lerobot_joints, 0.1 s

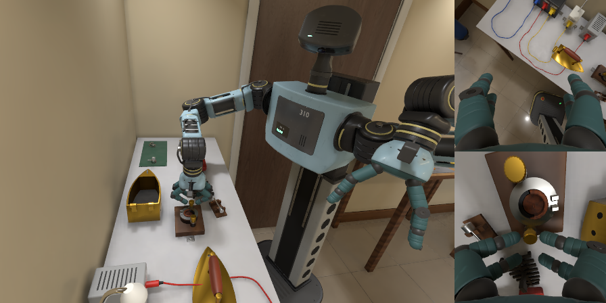R joints 70 28 -83 98 73 -97 98, 436 -90 41, -6 -11 -99, 87 -49 0, 23, tips 19 -20 109, 19 20 109, -19 19 109, -19 -20 109. L joints 70 121 -33 140 -69 86 -46, 316 376 318, 42 8 -90, 27 -96 4, 112, tips 19 66 131, 19 -66 131, -19 -66 131, -19 66 131. Torso joints 664. Base. Camera 720 496 583, -51 -73 -46, -84 53 10
{"right_j1.pos": 70.2, "right_j2.pos": 28.2, "right_j3.pos": -82.8, "right_j4.pos": 97.8, "right_j5.pos": 73.4, "right_j6.pos": -96.8, "right_j7.pos": 97.9, "right_grip.pos": 21, "right_thumb_x.pos": 18.6, "right_thumb_y.pos": -19.8, "right_thumb_z.pos": 108.8, "right_index_x.pos": 18.6, "right_index_y.pos": 19.6, "right_index_z.pos": 109.1, "right_middle_x.pos": -18.6, "right_middle_y.pos": 19.2, "right_middle_z.pos": 108.9, "right_ring_x.pos": -18.6, "right_ring_y.pos": -19.8, "right_ring_z.pos": 109.2, "left_j1.pos": 70.1, "left_j2.pos": 120.8, "left_j3.pos": -33.1, "left_j4.pos": 139.9, "left_j5.pos": -68.6, "left_j6.pos": 85.9, "left_j7.pos": -46.2, "left_grip.pos": 100, "left_thumb_x.pos": 18.6, "left_thumb_y.pos": 66.1, "left_thumb_z.pos": 131.0, "left_index_x.pos": 18.6, "left_index_y.pos": -66.1, "left_index_z.pos": 131.0, "left_middle_x.pos": -18.6, "left_middle_y.pos": -66.1, "left_middle_z.pos": 131.0, "left_ring_x.pos": -18.6, "left_ring_y.pos": 66.1, "left_ring_z.pos": 131.0, "t1.pos": 663.6, "forward.pos": 0.0, "left.pos": 0.0, "turn_left.pos": 0.0}

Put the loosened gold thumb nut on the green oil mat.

{"right_j1.pos": 67.3, "right_j2.pos": 28.0, "right_j3.pos": -79.0, "right_j4.pos": 97.2, "right_j5.pos": 75.2, "right_j6.pos": -97.6, "right_j7.pos": 133.7, "right_grip.pos": 18, "right_thumb_x.pos": 18.6, "right_thumb_y.pos": -17.3, "right_thumb_z.pos": 108.9, "right_index_x.pos": 18.6, "right_index_y.pos": 17.0, "right_index_z.pos": 109.1, "right_middle_x.pos": -18.6, "right_middle_y.pos": 16.9, "right_middle_z.pos": 108.9, "right_ring_x.pos": -18.6, "right_ring_y.pos": -17.2, "right_ring_z.pos": 109.3, "left_j1.pos": 70.1, "left_j2.pos": 120.8, "left_j3.pos": -33.0, "left_j4.pos": 139.8, "left_j5.pos": -68.5, "left_j6.pos": 86.0, "left_j7.pos": -46.2, "left_grip.pos": 100, "left_thumb_x.pos": 18.6, "left_thumb_y.pos": 66.1, "left_thumb_z.pos": 131.0, "left_index_x.pos": 18.6, "left_index_y.pos": -66.2, "left_index_z.pos": 131.0, "left_middle_x.pos": -18.6, "left_middle_y.pos": -66.2, "left_middle_z.pos": 131.0, "left_ring_x.pos": -18.6, "left_ring_y.pos": 66.2, "left_ring_z.pos": 131.0, "t1.pos": 663.0, "forward.pos": 0.0, "left.pos": 0.0, "turn_left.pos": 0.0}
